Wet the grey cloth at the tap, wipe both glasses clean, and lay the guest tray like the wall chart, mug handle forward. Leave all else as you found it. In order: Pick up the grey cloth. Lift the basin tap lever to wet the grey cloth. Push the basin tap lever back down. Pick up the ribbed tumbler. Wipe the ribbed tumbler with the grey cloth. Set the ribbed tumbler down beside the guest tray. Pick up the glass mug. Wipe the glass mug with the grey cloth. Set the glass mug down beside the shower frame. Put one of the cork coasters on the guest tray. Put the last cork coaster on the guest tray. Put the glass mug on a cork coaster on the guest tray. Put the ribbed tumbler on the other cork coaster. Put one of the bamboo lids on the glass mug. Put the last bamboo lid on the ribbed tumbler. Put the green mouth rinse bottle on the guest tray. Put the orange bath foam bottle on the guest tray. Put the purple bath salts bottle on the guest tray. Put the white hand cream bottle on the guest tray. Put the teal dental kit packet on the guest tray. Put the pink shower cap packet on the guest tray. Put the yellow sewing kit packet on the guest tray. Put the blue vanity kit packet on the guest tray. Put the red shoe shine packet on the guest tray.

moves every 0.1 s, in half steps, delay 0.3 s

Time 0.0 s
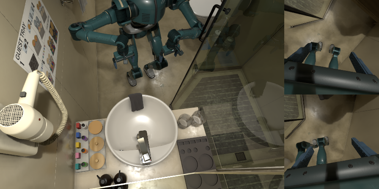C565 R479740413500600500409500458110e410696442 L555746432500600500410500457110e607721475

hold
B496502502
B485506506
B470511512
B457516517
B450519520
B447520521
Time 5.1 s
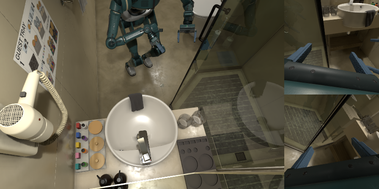C565 R553774469559547434477432431110e449761479 L595754476496540408404522514110e615761593

R497510519551546481500 L515506498505470515500
R493512520551546484500 L513504501502470515500
R490512523550544485500 L513500501501470514500
R492512525546540490500 L511498502499472513500
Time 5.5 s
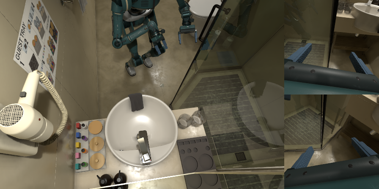C565 R553775472544564437441468426110e460770489 L599756476511545411401510492110e607768589

R494508516529524494500 L507498501501484508500
R498502506510508498500 L503500500500494503500
hold
hold
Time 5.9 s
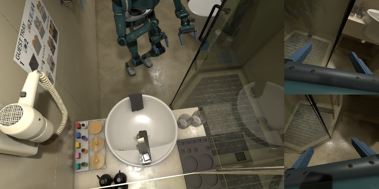C565 R551777477533580451418499443110e470776501 L602756476525547415404500472110e598773584

hold
hold
R501500498
hold
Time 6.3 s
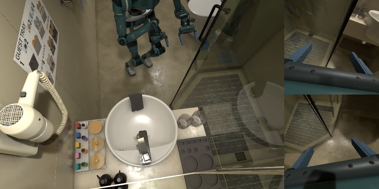C565 R551778478533581452417500444110e471776503 L602756476526547416404500471110e597773583

R501500498 L500500497
hold
L500500500
hold
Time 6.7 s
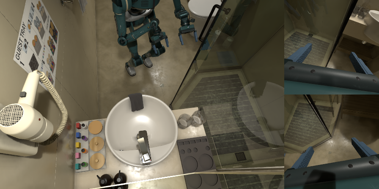C565 R551778477533581451417500444110e471776502 L602756476526547416404500471110e597773583

Le490504499
Le474510496
hold
Le489504498
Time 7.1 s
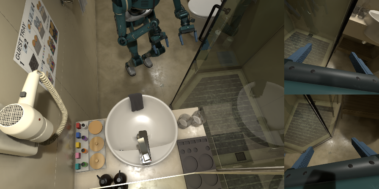C565 R551778477533581451417500444110e471776502 L602756476526547415404500471110e597773583

hold
hold
hold
Re505510528
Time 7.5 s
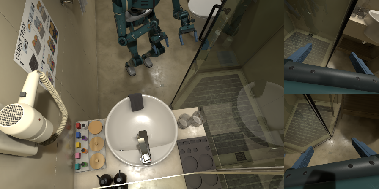C565 R551778477533581451417500444110e471776502 L602756476526547415404500471110e593775582

R498500499e511516555
Re514514560
hold
hold
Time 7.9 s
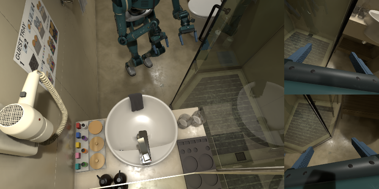C565 R551778477533581452417500444110e472777505 L602756476526547416404500471110e593775582

hold
hold
R500496500e502496507 L500494500
R500484500e502484507 L500482500e500484500
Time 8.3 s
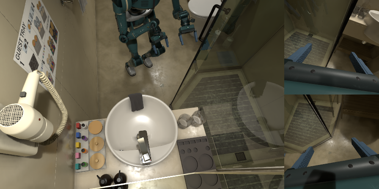C565 R551778477533581452417500444110e473778512 L602756476526547416404500471110e593775582

R500470500e500470503 L500468500e500470500
R500456500e501460498 L500458500e500460497
R500448500e505456497 L500448500e502456494
R500450500e505456497 L500448500e502456494
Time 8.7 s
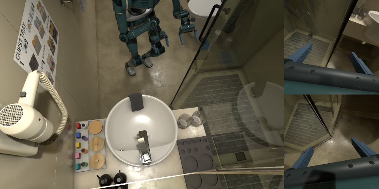C565 R551775477533581452417500444110e474777513 L602753476526547416404500471110e593773582

R500456500e503458500 L500456500e501458498
R500460500e500460500 L500460500e499460502
R500460500e499460502 L500460500e499460502
R500460500e499458502 L500460500e499458502
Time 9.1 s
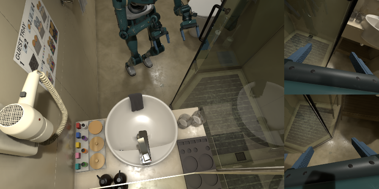C565 R551764477533581452417500444110e475768512 L602743476526547416404500471110e593764581

R500460500e500458500 L498460499e500458500
R500460500e500458500 L500460500e500458500
R500458500e500458500 L500458500e500458500
R500458500e500458500 L500458500e500458503
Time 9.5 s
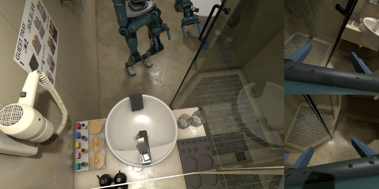C565 R551755477533581452417500444110e475759513 L602734476526547416404500471110e593755581

R500462500e497458500 L500462500e499458504
R500472500e492462503 L500472500e496462510
Re492478503 L500486500e496478507
hold
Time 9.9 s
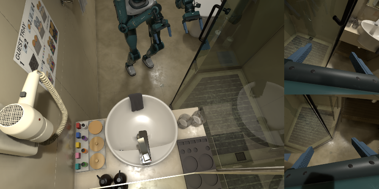C565 R551746477533581452417500444110e475750512 L602725476526547415404500471110e593746581

hold
R500496500
hold
hold
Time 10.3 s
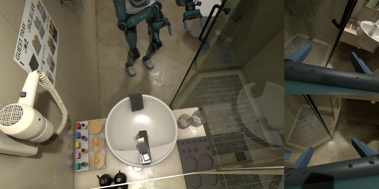C565 R551744477533581452417500444110e473745513 L602722476526547416404500471110e593741582

L500500500 B501498494
B502492482
B503486466
B504480452
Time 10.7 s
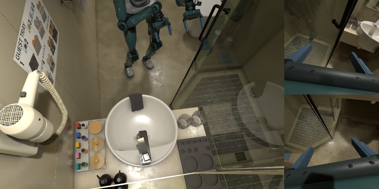C565 R551744477533581452417500444110e473745513 L602722476526547415404500471110e593741582

B504476440
B504472433
B504471430
B505472431
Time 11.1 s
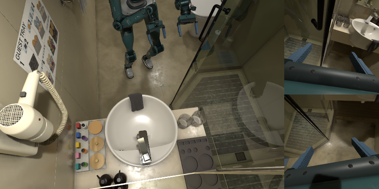C565 R536744468527581448411500453110e465745513 L586722462516547413402500482110e590741571

B504475437
B503479447
B503484459
B502490474
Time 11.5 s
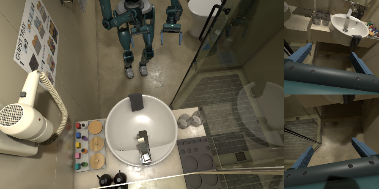C565 R505744457516581444404500473110e445745515 L553722440498547412400500503110e579741546

B502496490
B506500499
B515500501
B526500500
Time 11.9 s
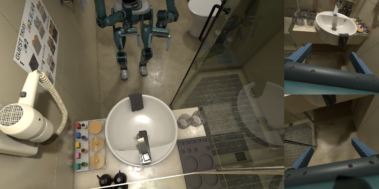C565 R488744455510581442401501483110e433745519 L534722432488547413401500513110e570741533

B537499500
B546499500
B554499500
B559499499
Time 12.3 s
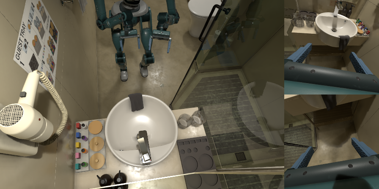C565 R489744447510581442401500483110e433745514 L535722425488547412401500513110e571741527

B563499499
B566499500
B568499500
B568499500
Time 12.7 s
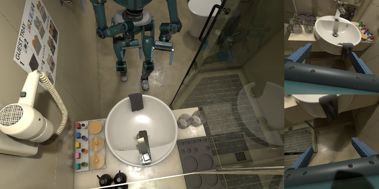C565 R492744423510581442401500483110e436745491 L538722401488547412401500514110e573741505

B565499499
B561499499
B555499500
B548499500
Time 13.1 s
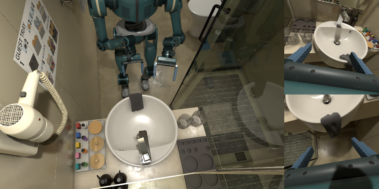C565 R495744394510581442401500483110e439745462 L541722372488547413401500514110e576741475

B540499500
B532500500
B522500500
B511500500
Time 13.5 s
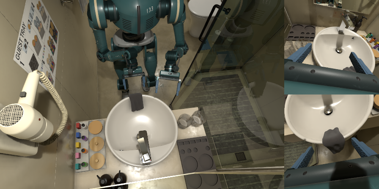C565 R497744371510581442401500483110e441745438 L543722348488547413401500514110e579741451

hold
hold
hold
hold
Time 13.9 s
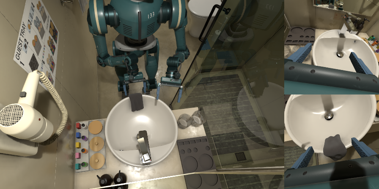C565 R498744363510581442401500483110e442745428 L544722340488547413401500514110e580741441

hold
hold
R500526503510500501500
R499550504520498504500
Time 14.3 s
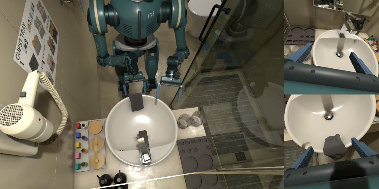C565 R498744363510581442401500483110e442745428 L544722341488547413401500514110e580741441

R500556503520498504500
R500550503516500503500
R500544503510500501500
R499536502
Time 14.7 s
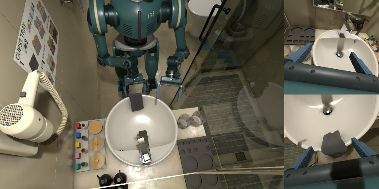C565 R498751364509586450402500483110e443745429 L544722341488547413401500514110e580741441

R500520500
R500506500
hold
R500500500502500501483
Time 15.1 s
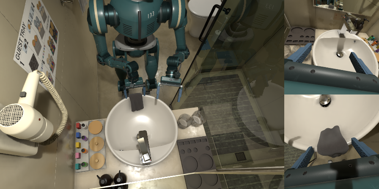C565 R498759364508589455402500483110e442745431 L544722341488547413401500514110e580741441

hold
R500500500500500500500
hold
hold
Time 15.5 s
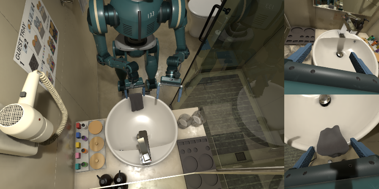C565 R498760364508589456402500483100e442745431 L544722341488547412401500514110e580741441

hold
R500500500500500500490 L497500495500502500460
R500500500500500500490 L478502467496510502460
R500500500500500500490 L459504438489518504460
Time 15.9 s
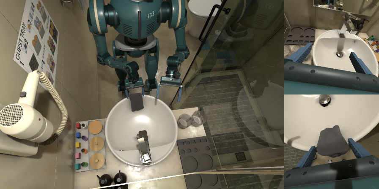C565 R498760364508589455402500483093e442745431 L544722341488547412401500514110e580741441

R498500499500500500490 L446504416485524505460
R498500499500500500490 L438506409483526507460
R498500499500500500490 L437504408483528507460
R500500500500500500490 L437504408485528505460
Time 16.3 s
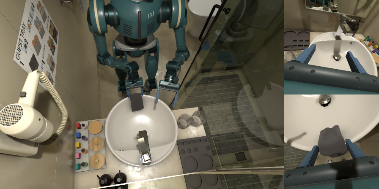C565 R498760364508589455402500483075e442745431 L538723332479542412403500523084e579740437

R500502500500500500490 L437504408485528505460
R501502498500500500490 L437506411483528507460
R501502498500500500490 L442504420486526507460
R503502500500500500490 L456504432488522505465
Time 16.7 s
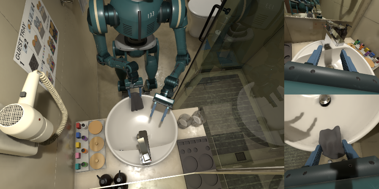C565 R498759364508589455402500483056e442745431 L525724312460531414409499542048e578735423

R503502500500500500490 L477502459
R503496500498498499490
R504466495491494498490 L497500500500502500500
R502430491483492496490
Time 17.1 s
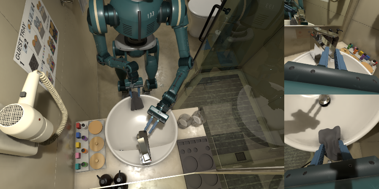C565 R497759364507589455401499483037e442745431 L514726296445521419417500556012e578724407

R502404486477488493490
R500400479474484493490
R496414465474482493490
R494432452474478493491
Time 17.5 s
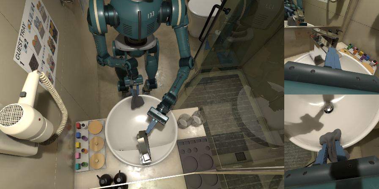C565 R498749363512585448402500478020e442745429 L514726295444521420418500557000e579722405

R489448445475478492492e455488469
R489462448480480493492
R494480468488486495492
hold
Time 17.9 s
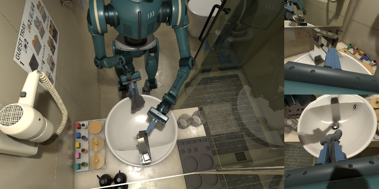C565 R497732354524573436407500464016e439743422 L514726295444521420418500557000e579722405

hold
hold
R500500500499498502500
hold
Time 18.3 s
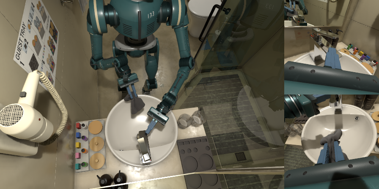C565 R496729349532567433409500458016e433741419 L514726295444521420418500557000e579722405

hold
L500500503
hold
hold
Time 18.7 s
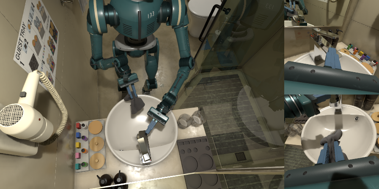C565 R496729349531567433410500457016e433741419 L514726295444521420418500557000e579722405

hold
hold
hold
hold
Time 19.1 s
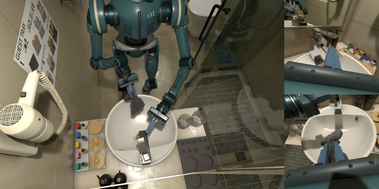C565 R496729349531567433409500457016e433741419 L514726296444521420418500557000e579722405

hold
R503518466494492498500 L484498478
R505534430491486495500 L468498454
R505546409488484492500 L459500443
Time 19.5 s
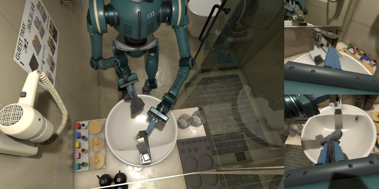C565 R496729349531567433409500457016e433741419 L514726296444521420418500557000e579722405

R509546402485484493500 L461500447
R514544401485484493500 L475486462
R520540398488486492500 L488472474
R526538398490488494500 L499464483
